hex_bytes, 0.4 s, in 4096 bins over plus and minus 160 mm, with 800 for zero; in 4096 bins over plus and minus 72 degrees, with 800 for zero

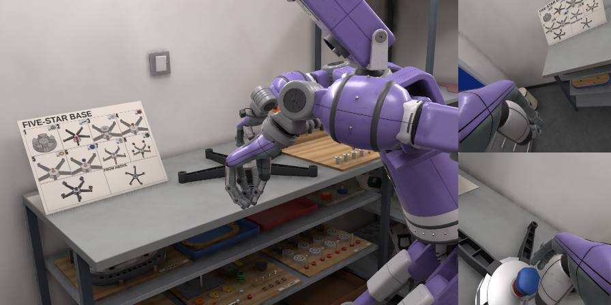R 42 497 1674, 1 100 1, -47 0 88, 54, tips 15 12 124, 23 81 126, 6 82 125, -10 40 66. L 26 360 880, 0 100 0, 95 0 -31, 0, tips 14 -41 123, 22 -50 125, 4 -50 125, -13 -51 122. Base. Camera 582, -1 29 96, 100 4 0

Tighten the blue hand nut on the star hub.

8187F07FE7FE80D8428818098408028007C28007FB7BD7FF800800800800800800800800800FFF800800800800800800800800800800800800800800800
